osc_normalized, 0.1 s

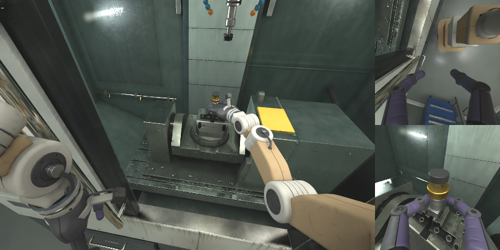R 706 -323 1200, 97 8 -23, 9 -99 5, 28, tips 0 -22 145, 0 22 146. L 264 129 1232, 0 0 -100, -100 -2 0, 52, tips 0 35 146, 0 -34 147. Base. Head -15 40. Camera 100 -24 1628, 74 -20 -65, -26 -97 0

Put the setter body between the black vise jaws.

[0.007, 0.000, -0.002, 0.024, 0.037, 0.000, 0.80, 0.000, 0.000, 0.000, 0.000, 0.000, 0.000, 0.000, 0.000, 0.000, 0.000, 0.000, 0.000, 0.17, 0.000, 0.000, 0.000, 0.000, 0.000, 0.000, 0.000, 0.000, 0.000, 0.000, 0.000]
